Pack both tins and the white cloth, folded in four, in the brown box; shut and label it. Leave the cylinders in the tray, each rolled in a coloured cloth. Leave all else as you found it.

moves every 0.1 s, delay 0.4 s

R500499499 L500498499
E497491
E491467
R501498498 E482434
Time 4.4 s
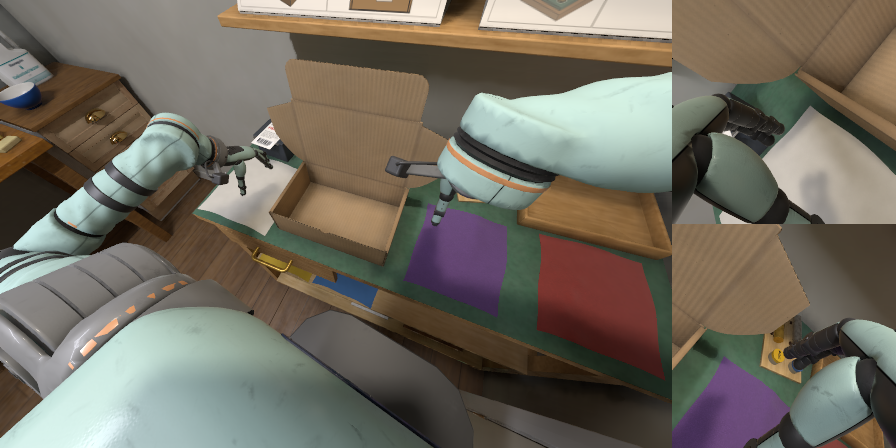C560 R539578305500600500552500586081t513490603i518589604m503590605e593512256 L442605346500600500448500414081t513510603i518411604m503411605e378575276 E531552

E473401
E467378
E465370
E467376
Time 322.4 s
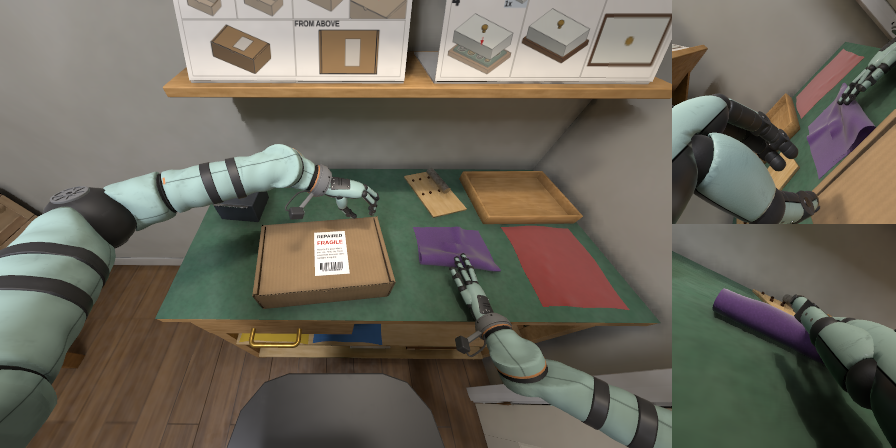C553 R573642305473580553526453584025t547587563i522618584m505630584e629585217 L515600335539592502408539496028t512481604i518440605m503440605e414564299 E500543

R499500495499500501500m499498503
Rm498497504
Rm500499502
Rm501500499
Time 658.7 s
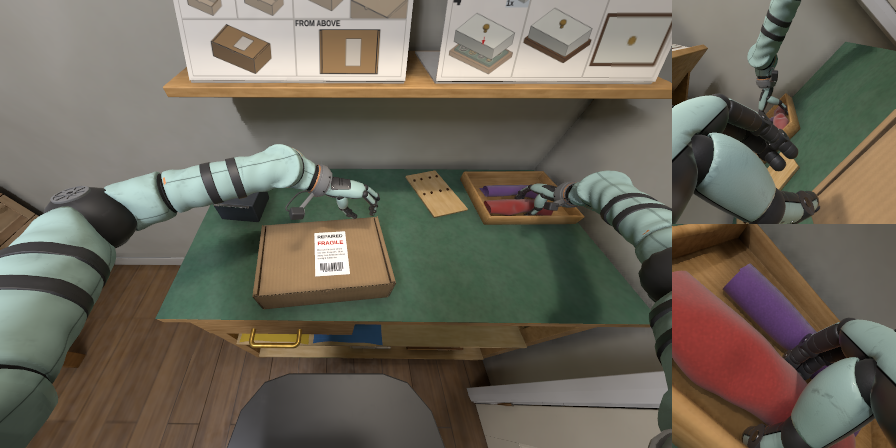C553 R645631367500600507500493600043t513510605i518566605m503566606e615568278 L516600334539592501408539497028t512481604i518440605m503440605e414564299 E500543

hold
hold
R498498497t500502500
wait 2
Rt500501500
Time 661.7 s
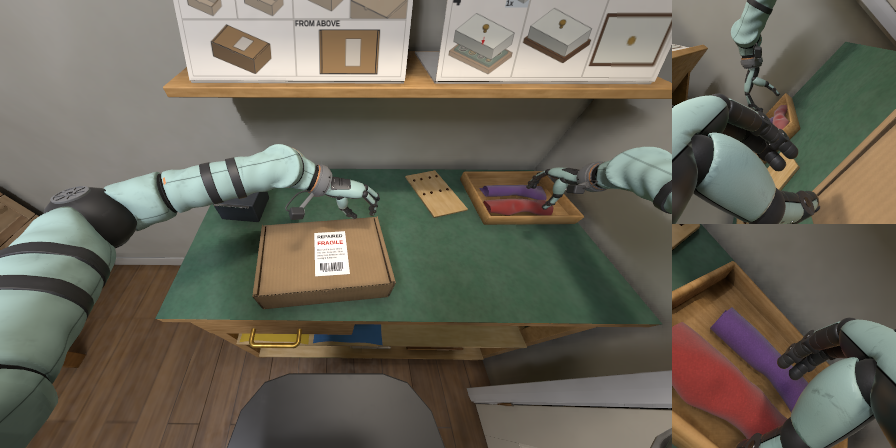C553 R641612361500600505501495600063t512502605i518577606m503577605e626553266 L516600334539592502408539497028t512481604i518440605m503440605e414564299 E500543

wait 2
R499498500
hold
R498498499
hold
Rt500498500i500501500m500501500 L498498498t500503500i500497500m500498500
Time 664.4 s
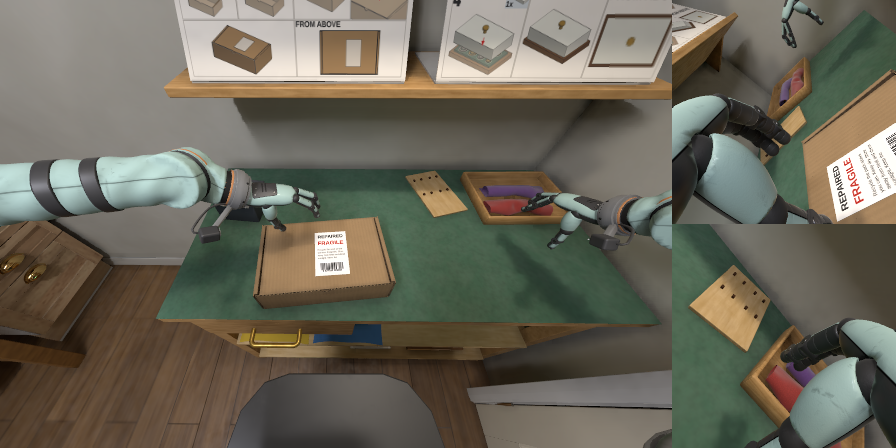C553 R609598322499599514488486598081t513491603i518586605m503589605e630523229 L479589320530595510409532472065t513500604i518422605m503422605e381541274 E500543

L500499499
hold
hold
hold
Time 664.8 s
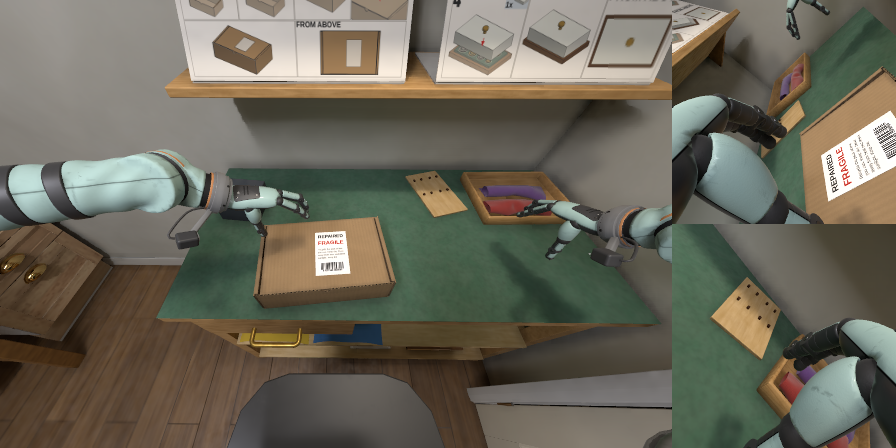C553 R605597318498599514486486598081t513489603i518589604m503589605e629522227 L475588318530595510410531471081t512509604i518412605m503412605e379541272 E500543

R500499499
R501499499
hold
hold
hold
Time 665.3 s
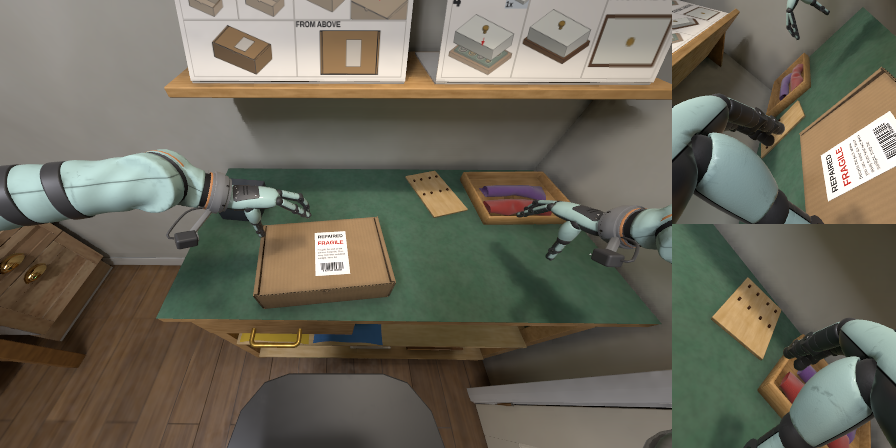C553 R605597318498599514486486598081t513489603i518589604m503589605e629522227 L475588318530595510410531471081t513510603i518411604m503411605e379541272 E500543

hold
hold
hold
hold
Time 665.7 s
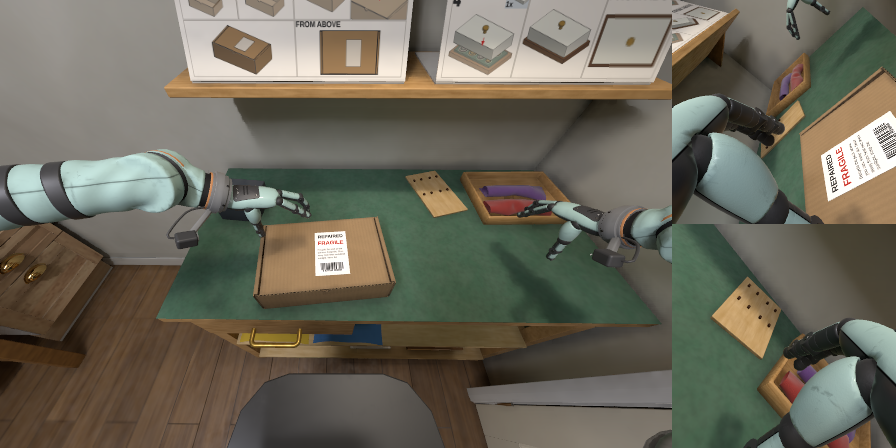C553 R605597318498599514486486598081t513489603i518589604m503589605e629522227 L475588318530595510410531471081t513510603i518411604m503411605e379541272 E500543

hold
hold
hold
hold
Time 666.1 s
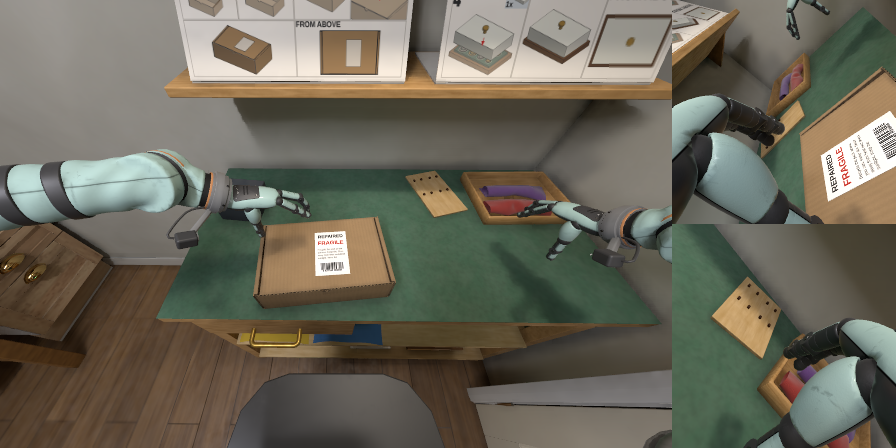C553 R605597318498599514486486598081t513489603i518589604m503589605e629522227 L475588318530595510410531471081t513510603i518411604m503411605e379541272 E500543

hold
hold
hold
hold
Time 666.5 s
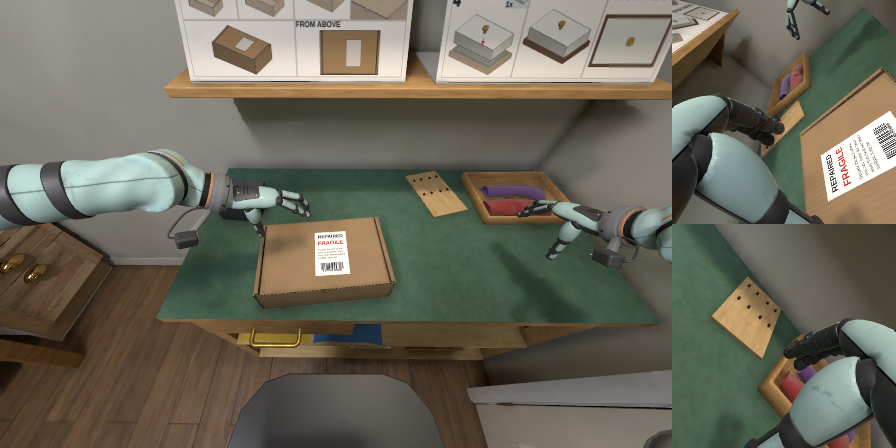C553 R605597318498599514486486598081t513489603i518589604m503589605e629522227 L475588318530595510410531471081t513510603i518411604m503411605e379541272 E500543

done
